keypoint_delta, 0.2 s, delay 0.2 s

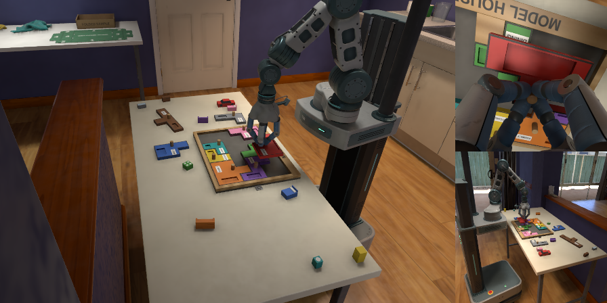R 142 629 1015, -1 100 0, -23 0 -97, 7, tips 0 -13 156, 14 0 157, 0 14 157, -12 0 157. Base. Camera 729, 1 56 83, 100 -3 0

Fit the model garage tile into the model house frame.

R528536457500501494503501508t500517490i470501479m500470479r531501478 B500500500
